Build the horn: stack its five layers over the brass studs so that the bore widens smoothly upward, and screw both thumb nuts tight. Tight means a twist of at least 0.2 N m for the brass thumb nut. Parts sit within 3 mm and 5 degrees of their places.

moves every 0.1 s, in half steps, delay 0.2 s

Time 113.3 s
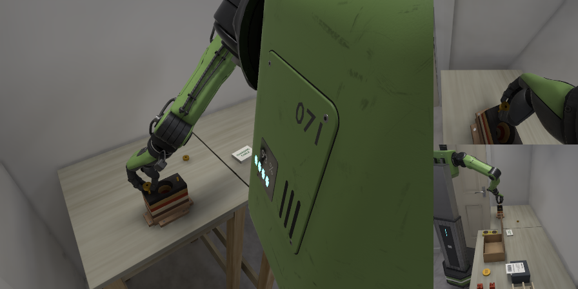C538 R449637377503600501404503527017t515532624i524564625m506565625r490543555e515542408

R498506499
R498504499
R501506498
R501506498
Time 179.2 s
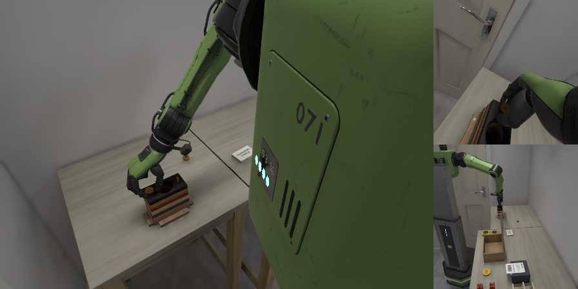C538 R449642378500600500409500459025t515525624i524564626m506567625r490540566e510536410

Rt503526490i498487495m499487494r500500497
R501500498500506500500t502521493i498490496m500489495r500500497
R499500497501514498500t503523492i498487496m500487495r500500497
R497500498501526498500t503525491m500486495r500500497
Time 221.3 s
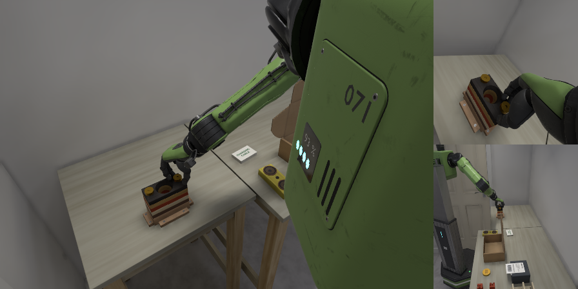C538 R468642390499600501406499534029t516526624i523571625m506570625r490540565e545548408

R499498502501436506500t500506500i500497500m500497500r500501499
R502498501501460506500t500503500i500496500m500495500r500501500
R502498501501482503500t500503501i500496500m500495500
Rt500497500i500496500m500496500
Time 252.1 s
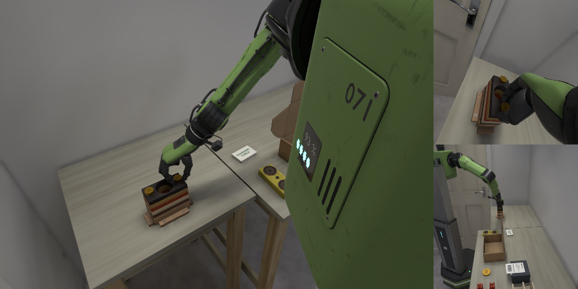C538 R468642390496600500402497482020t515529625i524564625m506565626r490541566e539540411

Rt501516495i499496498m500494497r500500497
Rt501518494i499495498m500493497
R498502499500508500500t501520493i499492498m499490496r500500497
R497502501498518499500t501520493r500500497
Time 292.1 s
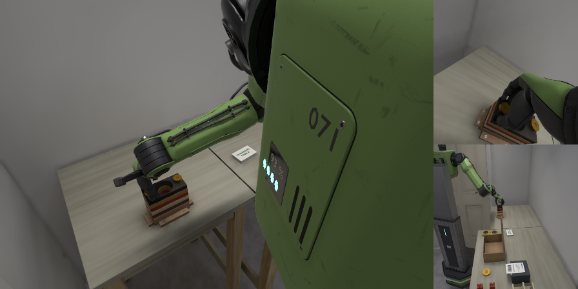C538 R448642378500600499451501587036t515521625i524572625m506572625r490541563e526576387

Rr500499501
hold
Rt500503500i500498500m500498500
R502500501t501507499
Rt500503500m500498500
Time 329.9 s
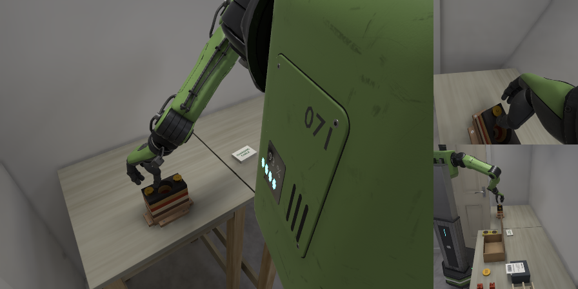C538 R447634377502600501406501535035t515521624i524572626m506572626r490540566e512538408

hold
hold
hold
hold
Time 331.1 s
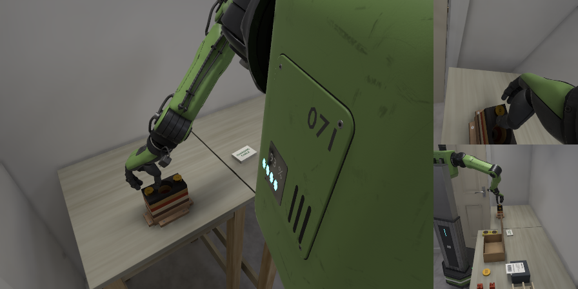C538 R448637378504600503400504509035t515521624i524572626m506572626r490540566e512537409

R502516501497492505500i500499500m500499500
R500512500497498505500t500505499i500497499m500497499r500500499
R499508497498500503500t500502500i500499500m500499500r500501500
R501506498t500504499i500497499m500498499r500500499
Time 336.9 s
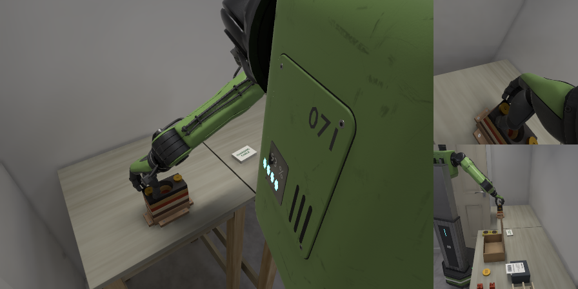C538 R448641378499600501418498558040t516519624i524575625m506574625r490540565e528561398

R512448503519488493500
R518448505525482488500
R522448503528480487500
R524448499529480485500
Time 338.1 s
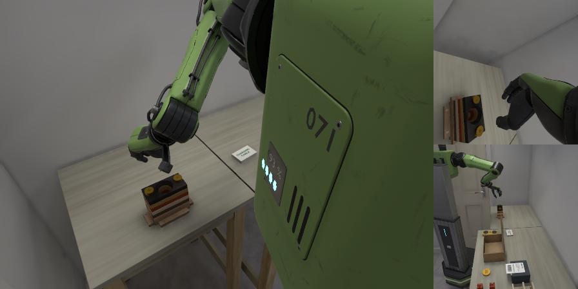C538 R457613379510590543404497528040t515519624i524574625m506574625r490540566e505532409

hold
R500500500
hold
hold
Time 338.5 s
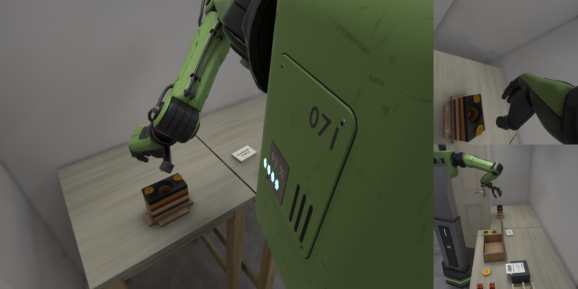C538 R458613379510590543404497529040t515519624i524574625m506574625r490540566e505532409

hold
hold
hold
hold
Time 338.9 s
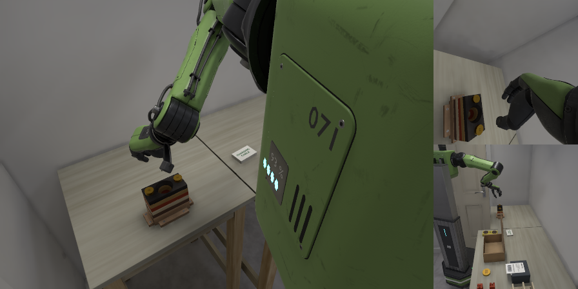C538 R458613379510590543404497529040t515519624i524574625m506574625r490540566e505532409

hold
hold
hold
hold
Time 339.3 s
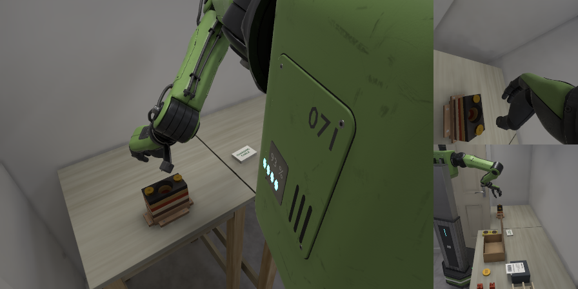C538 R458613379510590543404497529040t515519624i524574625m506574625r490540566e505532409

hold
hold
hold
hold
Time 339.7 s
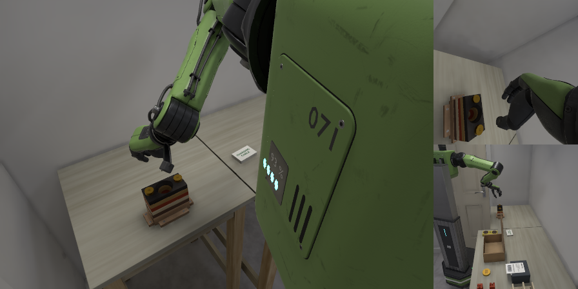C538 R458613379510590543404497529040t515519624i524574625m506574625r490540566e505532409

done
